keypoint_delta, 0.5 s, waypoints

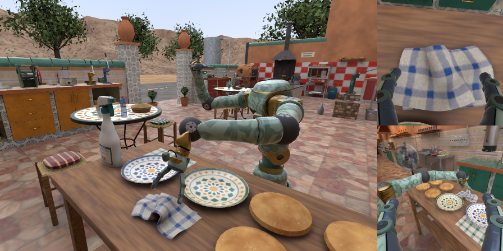R 64 -5 989, 16 7 -98, -99 -2 -16, 83, tips 0 -50 96, 0 49 97. L -54 298 422, -36 82 -44, -77 0 63, 82, tips 0 47 97, 0 -46 97. Camera 1167, 0 28 96, 100 0 0

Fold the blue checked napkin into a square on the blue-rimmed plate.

R500500500 L506509476528496464477496515t500484500i500522500
